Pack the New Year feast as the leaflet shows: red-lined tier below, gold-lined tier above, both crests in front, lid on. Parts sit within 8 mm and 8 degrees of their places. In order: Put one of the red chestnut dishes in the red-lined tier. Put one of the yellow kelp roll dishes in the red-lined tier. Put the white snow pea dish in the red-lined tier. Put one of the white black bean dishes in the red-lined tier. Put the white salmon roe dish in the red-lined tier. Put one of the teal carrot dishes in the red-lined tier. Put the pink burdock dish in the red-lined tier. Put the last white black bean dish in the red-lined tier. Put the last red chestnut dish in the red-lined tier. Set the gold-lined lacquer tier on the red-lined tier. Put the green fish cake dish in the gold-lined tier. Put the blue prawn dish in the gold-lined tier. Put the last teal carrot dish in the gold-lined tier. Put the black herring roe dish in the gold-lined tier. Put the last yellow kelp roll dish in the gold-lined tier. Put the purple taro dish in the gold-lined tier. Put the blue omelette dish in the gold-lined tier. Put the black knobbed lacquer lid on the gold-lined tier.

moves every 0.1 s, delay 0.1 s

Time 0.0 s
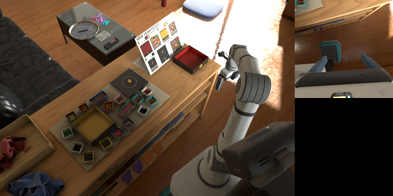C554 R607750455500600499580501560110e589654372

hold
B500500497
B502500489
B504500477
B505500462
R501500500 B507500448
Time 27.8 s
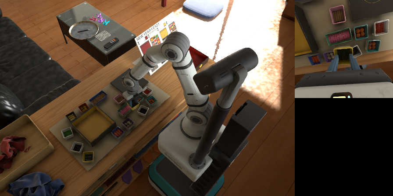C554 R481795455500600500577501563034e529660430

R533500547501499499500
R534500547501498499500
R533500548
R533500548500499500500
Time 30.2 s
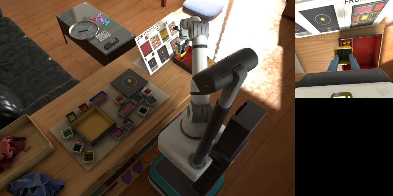C554 R566796573500600499571501570034e567691492

R525517535
R517518523501499500500
R509516512
R503510504
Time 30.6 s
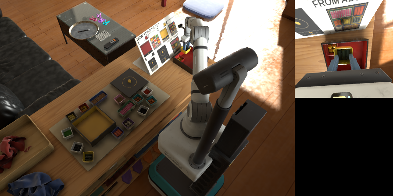C554 R573804584500600499570501571034e571704500

R500505501
hold
R500501500
hold
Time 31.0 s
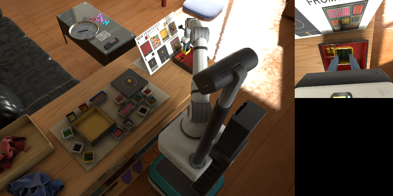C554 R574805584500600500570500571034e571704501

hold
R499504500
R499510500
R499517500500501500500
R500520501
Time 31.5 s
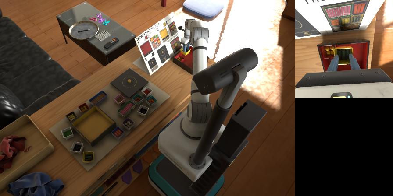C554 R573808584500600500570500571034e571706501

R500522500
R500522500
R500518500
R500513500
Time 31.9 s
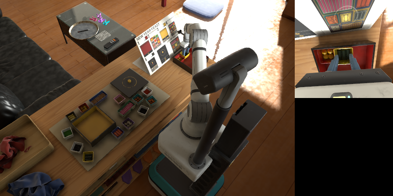C554 R573817584500600500571500570034e571710503

R500507500
R500504500
hold
hold
R500502500500500500490
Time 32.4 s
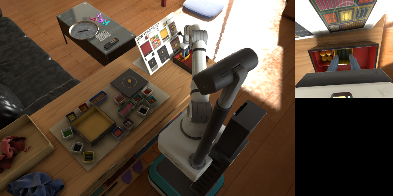C554 R573820584500600500571500571034e571713504

R500502500501500499490
R500502500501500499490
R500502500500500500490
hold
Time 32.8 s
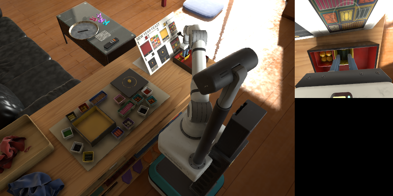C554 R573820584500600500571499571021e571713504

hold
R500495500
R500489500
R499477498
